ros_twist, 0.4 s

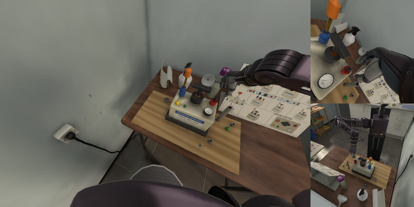R 473 -246 277, 1 -7 -100, 100 1 1, 37, tips 12 14 104, 20 64 105, 6 64 105, -8 34 55, -18 33 50. Base. Camera 124 6 605, 59 8 -80, 12 -99 0

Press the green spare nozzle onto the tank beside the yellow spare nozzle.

twist: {linear: {x: -0.067, y: -0.181, z: -0.128}, angular: {x: -0.09, y: -0.01, z: 0.15}}
gripper: {position: 0.037}
thumb: {thumb_x: 0.000, thumb_y: 0.000, thumb_z: 0.000}
index: {index_x: 0.000, index_y: 0.000, index_z: 0.000}
middle: {middle_x: 0.000, middle_y: 0.000, middle_z: 0.000}
ring: {ring_x: 0.000, ring_y: 0.000, ring_z: 0.000}
little: {little_x: 0.000, little_y: 0.000, little_z: 0.000}
cmd_vel: {linear: {x: 0.000, y: 0.000}, angular: {z: 0.000}}
